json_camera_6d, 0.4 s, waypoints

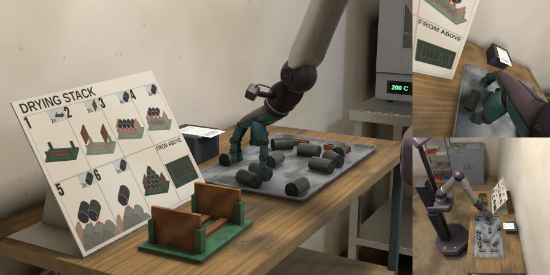R 98 50 1554, -7 98 20, -60 -20 77, 71, tips 16 4 124, 24 90 125, 6 90 125, -10 40 66, -22 40 59. Base. Camera 502, -1 -97 -25
{"arm": {"position": [0.098, 0.050, 1.554], "rotation": [-0.794, 0.064, -0.604, -0.604, -0.198, 0.772], "gripper": 0.071, "thumb": [0.016, 0.004, 0.124], "index": [0.024, 0.090, 0.125], "middle": [0.006, 0.090, 0.125], "ring": [-0.010, 0.040, 0.066], "little": [-0.022, 0.040, 0.059]}, "base": [0.000, 0.000, 0.000]}

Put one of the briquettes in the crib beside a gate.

{"arm": {"position": [0.098, 0.083, 1.562], "rotation": [-0.795, 0.065, -0.603, -0.604, -0.189, 0.775], "gripper": 0.053, "thumb": [0.015, 0.013, 0.124], "index": [0.024, 0.080, 0.125], "middle": [0.006, 0.081, 0.125], "ring": [-0.010, 0.040, 0.066], "little": [-0.022, 0.040, 0.059]}, "base": [0.000, 0.000, 0.000]}
